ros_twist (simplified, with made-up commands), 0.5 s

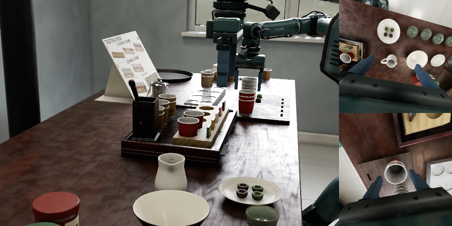R 391 -336 125, 0 0 -100, 100 0 0, 73. L 381 387 301, 0 0 -100, 0 100 0, 110. Base. Camera 264 1299 476, 24 -93 -27, -97 -26 2

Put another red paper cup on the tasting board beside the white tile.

right_twist: {linear: {x: 0.001, y: 0.000, z: -0.029}, angular: {x: 0.00, y: 0.00, z: 0.00}}
right_gripper: {position: 0.067}
left_twist: {linear: {x: 0.000, y: 0.000, z: 0.000}, angular: {x: 0.00, y: 0.00, z: 0.00}}
left_gripper: {position: 0.110}
cmd_vel: {linear: {x: 0.000, y: 0.000}, angular: {z: 0.000}}
